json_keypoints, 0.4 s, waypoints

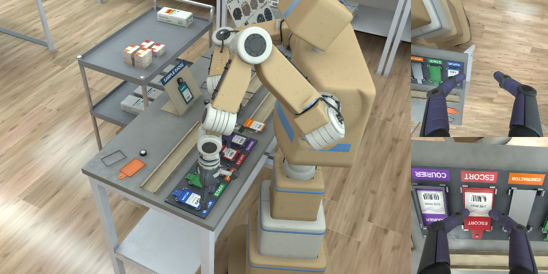R 290 -83 37, -8 4 -100, 40 92 0, 36, tips 0 -27 146, 0 25 146. L 325 333 225, 0 0 -100, 22 98 0, 53, tips 0 35 146, 0 -35 147. Base. Camera 261 1165 1204, 7 -75 -66, -100 -8 0
{"right": {"points": [299.4, -87.6, 156.7, 279.2, -108.6, 37.0, 301.6, -57.7, 37.2], "thumb": [0.0, -27.2, 145.7], "index": [0.0, 25.0, 146.3]}, "left": {"points": [324.3, 333.5, 345.2, 332.5, 369.2, 225.2, 316.6, 297.6, 225.3], "thumb": [0.0, 35.3, 145.9], "index": [0.0, -34.6, 146.7]}, "base": [0.0, 0.0, 0.000]}

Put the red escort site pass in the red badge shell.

{"right": {"points": [299.2, -87.5, 156.8, 276.1, -115.0, 37.1, 304.2, -51.2, 37.3], "thumb": [0.0, -33.4, 145.6], "index": [0.0, 33.0, 146.2]}, "left": {"points": [324.2, 333.3, 345.3, 332.4, 369.1, 225.3, 316.5, 297.5, 225.3], "thumb": [0.0, 35.3, 146.0], "index": [0.0, -35.3, 146.8]}}
